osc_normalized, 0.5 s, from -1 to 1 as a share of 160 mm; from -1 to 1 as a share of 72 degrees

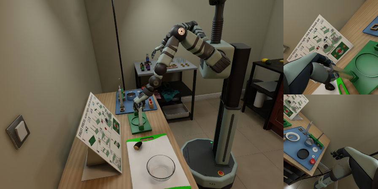R 465 -234 1157, 6 10 -99, 98 17 8, 81, tips 13 -10 103, 18 89 104, 3 90 105, -11 90 102. L 534 393 1004, 2 -1 -100, -93 -37 -1, 15, tips 12 -24 105, 19 -51 105, 5 -52 105, -8 -37 47. Base. Camera 347 1217 1529, 18 -88 -45, -98 -16 -7

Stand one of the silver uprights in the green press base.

[0.000, 0.000, 0.000, 0.000, 0.000, 0.000, -1.00, 0.000, 0.000, 0.000, 0.000, 0.000, 0.000, 0.000, 0.000, 0.000, 0.000, 0.000, 0.000, 0.001, -0.001, -0.041, 0.000, 0.000, 0.000, 0.99, 0.001, 0.025, 0.008, 0.005, -0.015, 0.005, 0.001, -0.017, 0.011, 0.000, 0.000, 0.000, 0.000, 0.000, 0.000]
